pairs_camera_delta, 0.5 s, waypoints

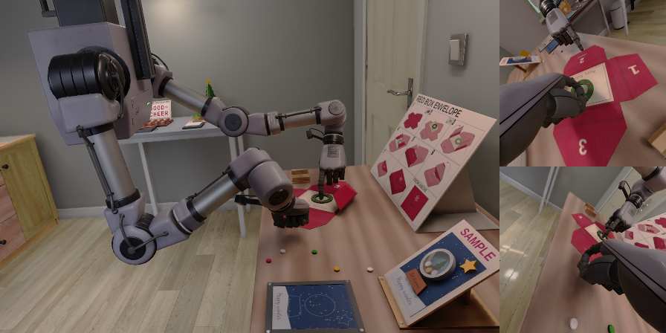R 95 175 845, 12 92 38, 39 -40 83, 0, tips 33 78 95, 26 106 123, 5 40 64, -11 38 59, -27 36 55. L 247 68 1075, 9 91 39, 28 -40 87, 0, tips 33 -78 94, 26 -109 121, 5 -40 64, -11 -37 59, -27 -36 55. Base. Camera 456, -10 -94 -33

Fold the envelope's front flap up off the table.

R: position x=-1 y=-13 z=-3 rotation rx=-0.5 ry=+0.3 rz=+0.3 grip=+1 thumb thumb_x=+0 thumb_y=+0 thumb_z=+0 index index_x=+1 index_y=+8 index_z=-3 middle middle_x=+0 middle_y=+0 middle_z=+0 ring ring_x=+0 ring_y=+0 ring_z=+0 little little_x=+0 little_y=+0 little_z=+0 | L: position x=-3 y=+13 z=+8 rotation rx=+3.1 ry=-0.3 rz=-1.0 thumb thumb_x=+0 thumb_y=+0 thumb_z=+0 index index_x=-1 index_y=+15 index_z=+5 middle middle_x=+0 middle_y=+0 middle_z=+1 ring ring_x=+0 ring_y=+1 ring_z=+1 little little_x=+0 little_y=+0 little_z=+0 | base forward=+0 left=+0 turn_left=+0.0
